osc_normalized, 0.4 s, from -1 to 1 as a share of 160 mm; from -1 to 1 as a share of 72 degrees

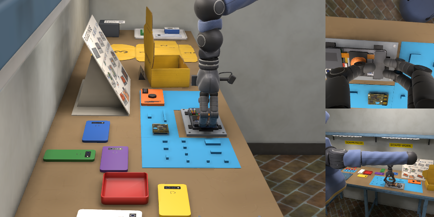R 720 -343 26, 0 0 -100, -27 96 0, 16, tips 0 -21 158, 15 18 160, -15 18 160. Base. Camera 514 1229 622, 20 -92 -33, -97 -22 3

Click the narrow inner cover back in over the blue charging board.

[-0.002, 0.004, -0.058, 0.000, 0.000, 0.000, 0.98, 0.000, 0.000, 0.000, 0.000, 0.000, 0.000, 0.000, 0.000, 0.000, 0.000, 0.000, 0.000]
